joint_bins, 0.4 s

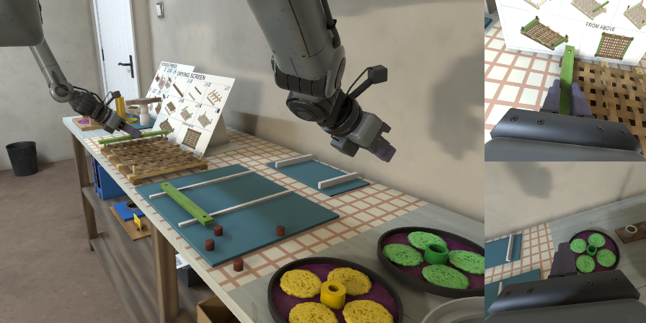R joints 89 69 -124 106 -3 -37 -74, 599 -395 210, 82 -7 -57, -8 -100 0, 0. L joints 39 86 -111 99 36 -15 -94, 375 542 62, 79 5 -61, 6 -100 0, 23. Torso joints 513. Base. Camera 50 -813 418, 48 81 -33, 86 -50 0

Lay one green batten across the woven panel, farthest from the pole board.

128 128 128 128 128 128 128 0 126 125 127 124 130 128 129 0 128 128 128 128
